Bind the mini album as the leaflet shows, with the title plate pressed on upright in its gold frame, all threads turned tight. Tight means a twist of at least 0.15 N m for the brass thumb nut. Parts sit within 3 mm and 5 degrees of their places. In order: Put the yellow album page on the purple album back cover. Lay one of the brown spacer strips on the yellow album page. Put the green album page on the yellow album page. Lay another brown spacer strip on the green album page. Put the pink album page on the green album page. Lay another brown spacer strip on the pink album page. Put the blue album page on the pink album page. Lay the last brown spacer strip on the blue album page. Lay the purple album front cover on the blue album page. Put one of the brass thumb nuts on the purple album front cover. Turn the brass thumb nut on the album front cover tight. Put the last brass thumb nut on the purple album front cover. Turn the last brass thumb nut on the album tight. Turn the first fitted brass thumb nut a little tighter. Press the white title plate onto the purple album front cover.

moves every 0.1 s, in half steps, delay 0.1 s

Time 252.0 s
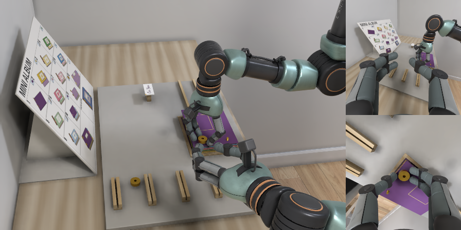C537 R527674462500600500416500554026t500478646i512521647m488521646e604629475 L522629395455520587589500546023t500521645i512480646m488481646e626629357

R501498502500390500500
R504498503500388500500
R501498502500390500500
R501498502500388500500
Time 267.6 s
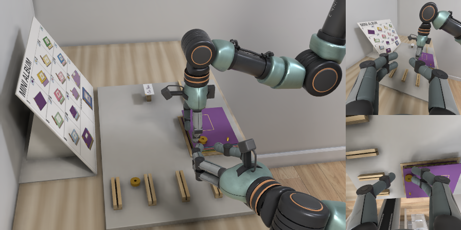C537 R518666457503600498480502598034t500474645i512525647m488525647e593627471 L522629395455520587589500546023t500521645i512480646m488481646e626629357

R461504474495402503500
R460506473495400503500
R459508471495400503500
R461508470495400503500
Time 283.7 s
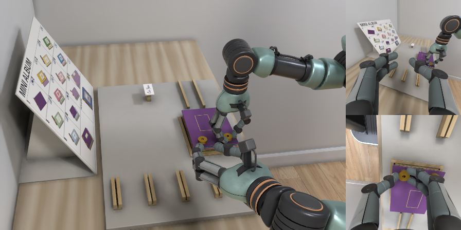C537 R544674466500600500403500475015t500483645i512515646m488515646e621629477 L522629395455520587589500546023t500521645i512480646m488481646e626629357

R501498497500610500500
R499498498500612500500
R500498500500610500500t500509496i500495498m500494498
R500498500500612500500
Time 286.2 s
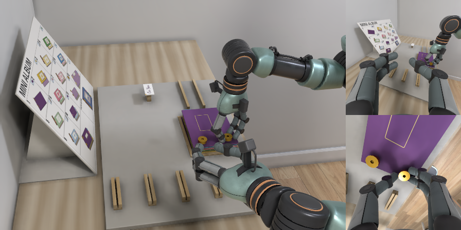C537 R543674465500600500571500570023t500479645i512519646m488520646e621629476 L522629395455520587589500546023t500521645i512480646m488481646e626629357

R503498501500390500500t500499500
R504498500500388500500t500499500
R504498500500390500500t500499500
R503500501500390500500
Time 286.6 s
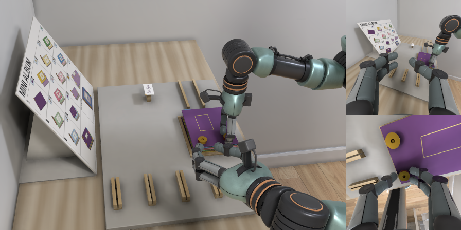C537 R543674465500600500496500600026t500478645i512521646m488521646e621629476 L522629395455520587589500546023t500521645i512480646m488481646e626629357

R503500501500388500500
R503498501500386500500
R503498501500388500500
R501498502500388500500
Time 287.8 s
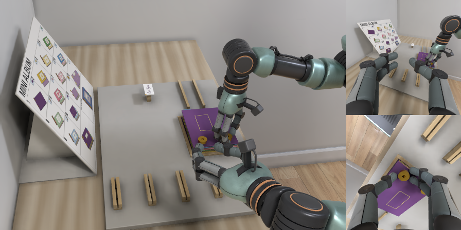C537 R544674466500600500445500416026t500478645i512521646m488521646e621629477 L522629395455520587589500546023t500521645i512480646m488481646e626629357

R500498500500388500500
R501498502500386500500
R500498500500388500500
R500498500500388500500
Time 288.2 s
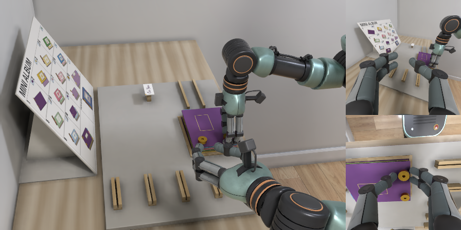C537 R543674466500600500527500404026t500478645i512521646m488521646e621629477 L522629395455520587589500546023t500521645i512480646m488481646e626629357

R500500500500388500500
R502500499500388500500
R502498499500388500500
R502498499500412500500
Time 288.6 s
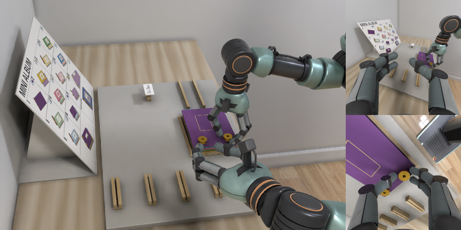C537 R543674465500600500590500456026t500478645i512521646m488521646e620629477 L522629395455520587589500546023t500521645i512480646m488481646e626629357

R502498499498456501500
hold
hold
hold
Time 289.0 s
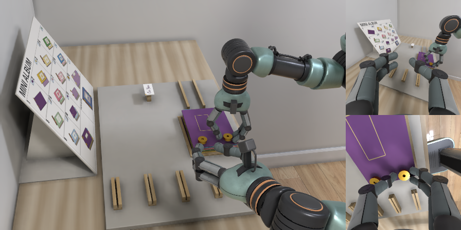C537 R543674465500600499600500494026t500478645i512521646m488521646e620629477 L522629395455520587589500546023t500521645i512480646m488481646e626629357

Rt500504500i500496500m500496500
hold
Rt500504500i500496500m500496500
Rt500501500i500499500m500500501
Rt500508497i500494498m500494498
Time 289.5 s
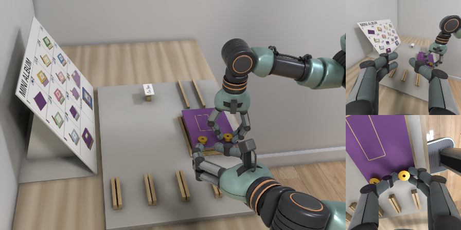C537 R543674465500600499600500494019t500481645i512518647m488517646e620629477 L522629395455520587589500546023t500521645i512480646m488481646e626629357

Rt500516493i500488495m500488495
R501498502501524502500t500519491i500485494m500486494
R502498504503570501500t500516493m500489496
R502496504500602500500i500486495
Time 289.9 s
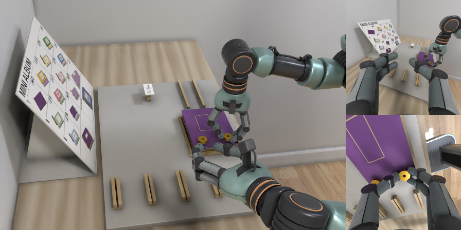C537 R543674465500600500599500487015t500484644i512517646m488515645e621629477 L522629395455520587589500546023t500521645i512480646m488481646e626629357

R503496501498608501500
R503498501500610500500
R503498501500612500500t500515494i500487496
R503496501500612500500
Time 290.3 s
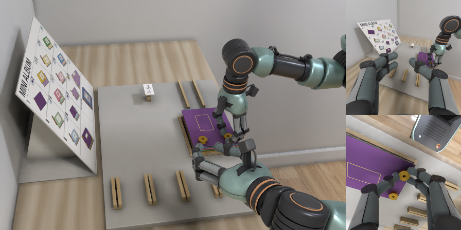C537 R543674466500600500552500414014t500484644i512516646m488514645e621629477 L522629395455520587589500546023t500521645i512480646m488481646e626629357

R503498501500614500500
R502498499500610500500
R504498498500612500500t500514494i500488495m500492497
R504498498500612500500t500513495i500489496
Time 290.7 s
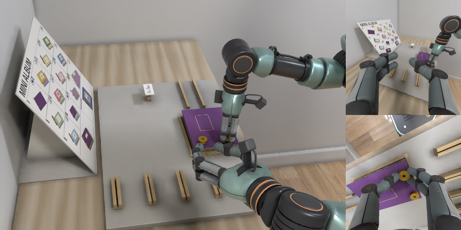C537 R543674466500600500471500404015t500484644i512516646m488514645e621629477 L522629395455520587589500546023t500521645i512480646m488481646e626629357

R504498498500612500500
R502498499500614500500
R502498499498610501500
R502498499501612502500t500513495m500493498
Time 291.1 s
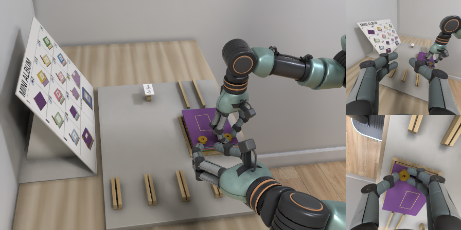C537 R544674466501600500409501459015t500483645i512516646m488514645e621629477 L522629395455520587589500546023t500521645i512480646m488481646e626629357

R501498497500610500500i500490497
R501498497500612500500
R499498498500612500500t500512495
R499498498500610500500
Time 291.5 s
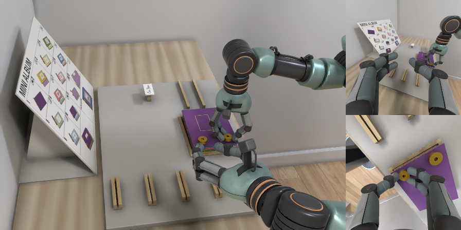C537 R544674465501600500409500540015t500483645i512516646m488515646e621629477 L522629395455520587589500546023t500521645i512480646m488481646e626629357

R499498498500614500500
R499498498501612502500t500511496i500491497m500494498
R500498500501612502500
R498498501498612501500
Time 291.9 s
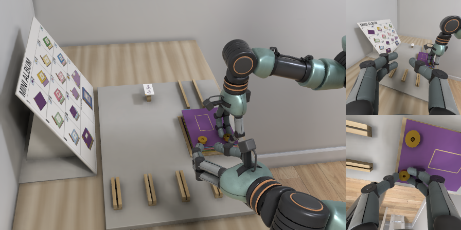C537 R544674465500600500469500595015t500483645i512516646m488515646e621629476 L522629395455520587589500546023t500521645i512480646m488481646e626629357

R498498501498614501500
R498498501500612500500
R498498501500612500500
R499498503500614500500
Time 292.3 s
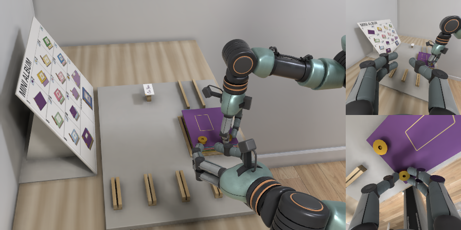C537 R543674465500600500551500586015t500483645i512516646m488515646e621629476 L522629395455520587589500546023t500521645i512480646m488481646e626629357

R499500503500610500500t500510496i500491497m500495498
R501500502500586500500
R501498502500540500500
hold
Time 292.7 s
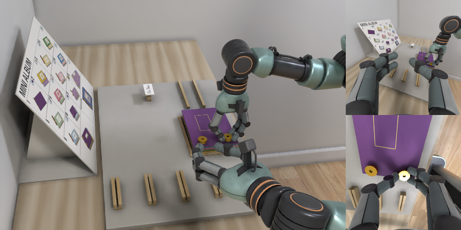C537 R543674465500600500594500533015t500483645i512516646m488515646e621629477 L522629395455520587589500546023t500521645i512480646m488481646e626629357

hold
R501498502500498500500t500507497i500493497m500496498
R501498502500494500500t500502499i500498499m500498499
R501498502501484502500t500499500i500501500m500501500
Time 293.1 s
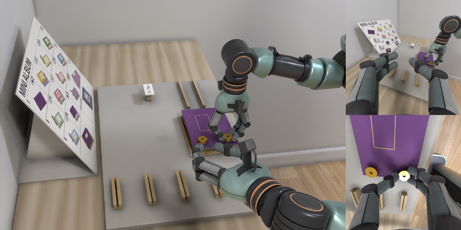C537 R543674465500600500594500533016t500483645i512517646m488515646e620629477 L522629395455520587589500546023t500521645i512480646m488481646e626629357

R503498501501468502500t500498500i500502500m500502500
R502498499500436500500t500497500i500503500m500503500
R502500499500404500500t500497500m500503500
R504500498500390500500t500498500
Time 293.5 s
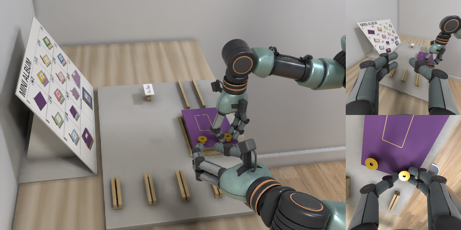C537 R543674465500600500577500564021t500481645i512519646m488518646e621629476 L522629395455520587589500546023t500521645i512480646m488481646e626629357

R504498500500386500500
R503498501500390500500i500501500m500501500
R503500501500388500500t500499500m500502500
R503500501500388500500
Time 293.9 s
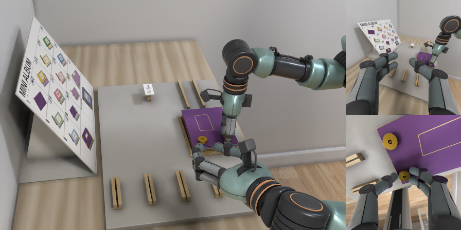C537 R543674465500600500503500600024t500479645i512521646m488520646e621629476 L522629395455520587589500546023t500521645i512480646m488481646e626629357

R504498500500386500500t500498501
R503498501500386500500m500501501
R503498501500388500500
R504498503500388500500
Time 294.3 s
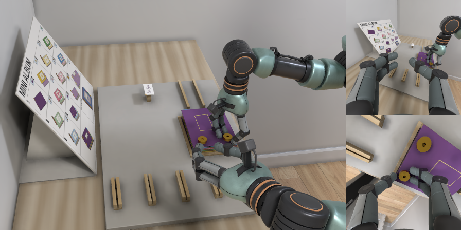C537 R544675465500600500427500569027t500477646i512521647m488521646e621629476 L522629395455520587589500546023t500521645i512480646m488481646e626629357

R504498503500386500500
R501498502500388500500
R501498502500390500500
R501498502500388500500
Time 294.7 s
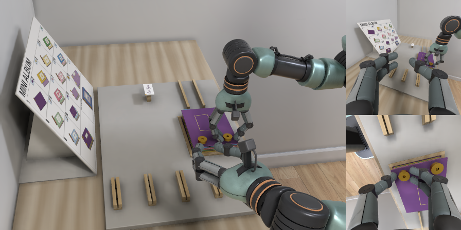C537 R544674465500600500400500491027t500477646i512521647m488522647e621629477 L522629395455520587589500546023t500521645i512480646m488481646e626629357

R501500502500388500500
R501500502500388500500
R501498502500390500500
R501498502500386500500
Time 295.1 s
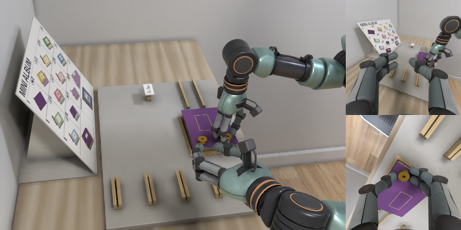C537 R544675466500600500432500427027t500477646i512521647m488522647e621629477 L522629395455520587589500546023t500521645i512480646m488481646e626629357

R500498500500386500500
R500498500500386500500
R500498500500388500500
R500498500500388500500
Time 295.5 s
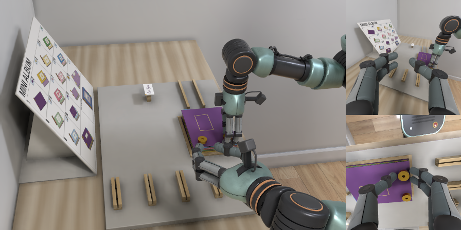C537 R543674466500600500521500402027t500477646i512521647m488522647e621629477 L522629395455520587589500546023t500521645i512480646m488481646e626629357

R500500500500390500500
R502500499500390500500
R502498499500386500500
R502498499500388500500
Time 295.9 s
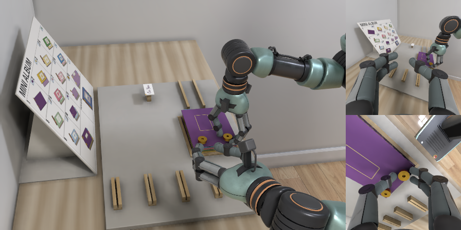C537 R543675466500600500581500441027t500477646i512521647m488522647e620629477 L522629395455520587589500546023t500521645i512480646m488481646e626629357

R500498500500424500500
R502498499498468501500
R503498501
hold
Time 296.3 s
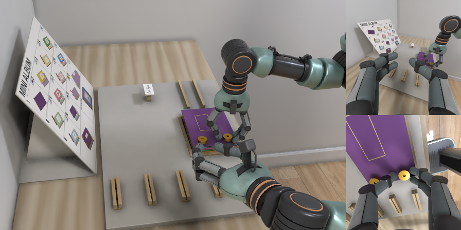C537 R543674465500600499600500494027t500477646i512521647m488522647e620629477 L522629395455520587589500546023t500521645i512480646m488481646e626629357

R501500502501500502500
hold
Rt500506500i500495500m500494500
hold
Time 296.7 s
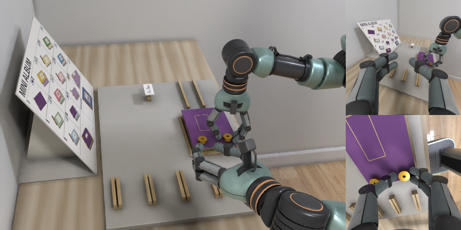C537 R543675466500600500600500494027t500477646i512521647m488522647e621629477 L522629395455520587589500546023t500521645i512480646m488481646e626629357

Rt500506500i500495500m500494500
Rt500504499m500497499
Rt500508497i500495498m500494498
Rt500511495i500492497m500491496
R503498501500514500500t500509497i500494498m500493498
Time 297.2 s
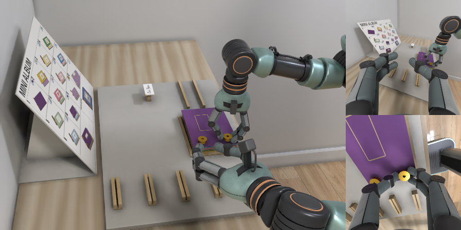C537 R543675465500600500600500494017t500483646i512517647m488516647e621629477 L522629395455520587589500546023t500521645i512480646m488481646e626629357

R503496501500556500500i500494498
R502496504500592500500
R502496504500610500500t500506498i500496499m500496499
R503498501500612500500t500504498i500497499m500497499
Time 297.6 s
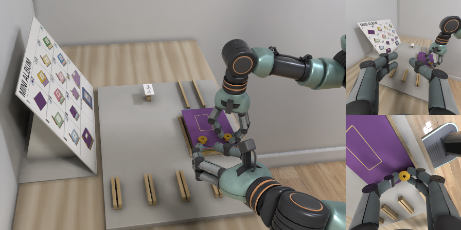C537 R543675466500600500591500458015t500484645i512516646m488515647e621629477 L522629395455520587589500546023t500521645i512480646m488481646e626629357

R503498501500612500500
R503498501500612500500t500503499i500497499m500497499
R503498501500612500500t500504499
R503498501500612500500
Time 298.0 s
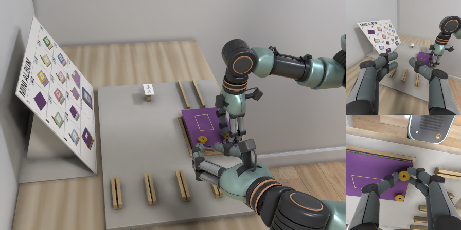C537 R543675466500600500528500404016t500483645i512516646m488516647e621629477 L522629395455520587589500546023t500521645i512480646m488481646e626629357

R503498501498612501500
R502498499498614501500
R502498499500612500500m500498499
R502498499500610500500i500498499
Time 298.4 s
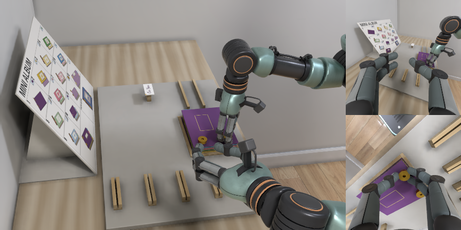C537 R544675466500600500447500415016t500483646i512516646m488515647e621629478 L522629395455520587589500546023t500521645i512480646m488481646e626629357

R502498499500612500500
R502498499500614500500
R502498499500612500500
R502498499500612500500
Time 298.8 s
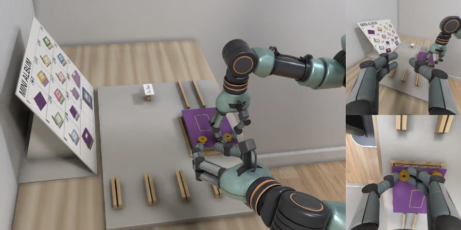C537 R544675466501600500402501482016t500483646i512516646m488515646e621629477 L522629395455520587589500546023t500521645i512480646m488481646e626629357

R499498498500612500500t500505498
R499498498500612500500
R500498500499614503500i500497499
R500498500501614502500t500506497m500497499
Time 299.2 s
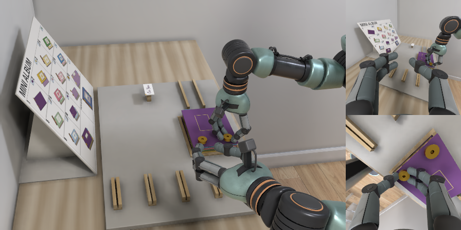C537 R544675465501600500421501561016t500483646i512516646m488515646e621629477 L522629395455520587589500546023t500521645i512480646m488481646e626629357

R500498500500612500500t500507497i500496499m500496499
R498498501500612500500
R498498501500612500500t500508498i500495499m500495499
R498498501500614500500t500508497m500495498
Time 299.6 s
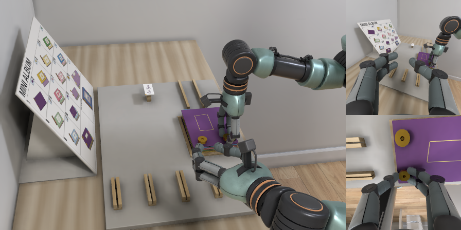C537 R543675465500600500493500600015t500483645i512516646m488515646e621629477 L522629395455520587589500546023t500521645i512480646m488481646e626629357

R501498502500610500500t500509497i500495498m500494498
R501498502501612502500t500507497i500495498
R501498502501614502500t500507498m500495499
R501498502500600500500t500506498i500496499
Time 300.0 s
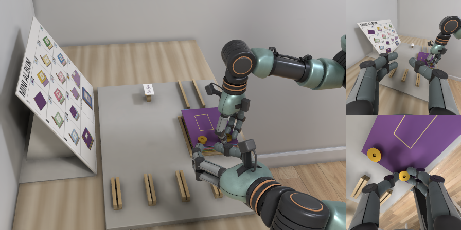C537 R543675465500600500570500571015t500484645i512516646m488515646e621629476 L522629395455520587589500546023t500521645i512480646m488481646e626629357

R501498502500554500500m500496499
R501498502500518500500
Rt500505498i500497499
Rm500497499
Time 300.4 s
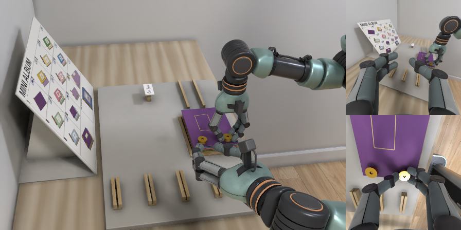C537 R543675465500600500595500532015t500484645i512516646m488516647e620629477 L522629395455520587589500546023t500521645i512480646m488481646e626629357

Rt500503499i500498499m500498499
R503498501498498501500t500501500i500499500m500499500
R503498501500492500500t500499500i500501500m500501500
R503498501500480500500t500498500i500502500m500502500
R503500501500462500500t500497500i500504500m500504500
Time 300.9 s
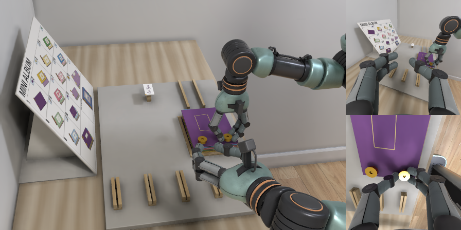C537 R543675465500600500594500535017t500482646i512517647m488516647e621629477 L522629395455520587589500546023t500521645i512480646m488481646e626629357

R503500501500430500500t500496500i500504500m500505500
R502498499500402500500
R502498499500392500500t500497500m500504500
R503500501500390500500
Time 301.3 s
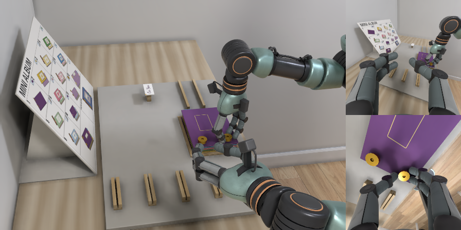C537 R543675465500600500565500576025t500479646i512521647m488520647e621629477 L522629395455520587589500546023t500521645i512480646m488481646e626629357

R504500500500388500500m500501500
R504498500500386500500
R503498501498388501500
R503498501498390501500
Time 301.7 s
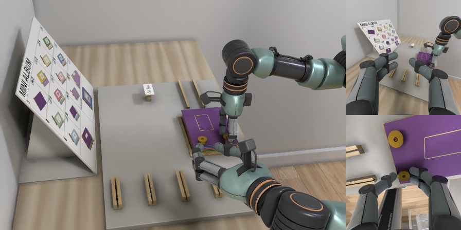C537 R543675465500600500487500599027t500477646i512521647m488522647e621629476 L522629395455520587589500546023t500521645i512480646m488481646e626629357

R503498501500390500500m500499500
R503500501500390500500
R503500501500388500500
R501498502500386500500
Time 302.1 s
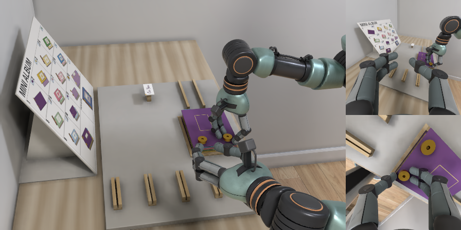C537 R544675465500600500418500557027t500477646i512521647m488522647e621629477 L522629395455520587589500546023t500521645i512480646m488481646e626629357

R501498502500388500500
R502500504500388500500
R502500504500390500500
R501498502500388500500
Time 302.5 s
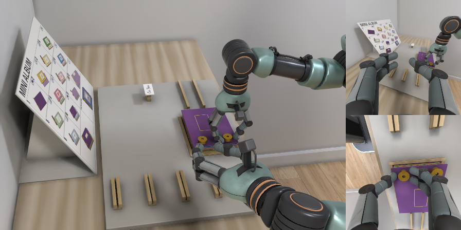C537 R544675466501600500403501476027t500477646i512521647m488521647e621629477 L522629395455520587589500546023t500521645i512480646m488481646e626629357

R501498502500388500500
R501498502500388500500
R500500500500390500500
R500500500500388500500
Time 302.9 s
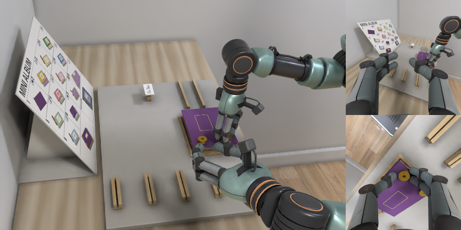C537 R544675466501600500454501411027t500477646i512521647m488521647e621629477 L522629395455520587589500546023t500521645i512480646m488481646e626629357

R500498500498388501500
R500498500498390501500
R501500502500386500500
R500500500501388502500
